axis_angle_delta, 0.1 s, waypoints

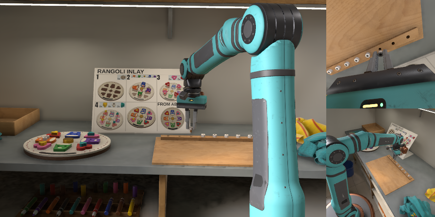R 550 394 64, 0 0 -100, -17 98 0, 15. Camera -779 -64 404, 90 39 -19, 40 -92 2

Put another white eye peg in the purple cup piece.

position: -5.4 7.4 1.0; rotation: 0.39 0.17 -0.90 0.7; gripper: 1.4
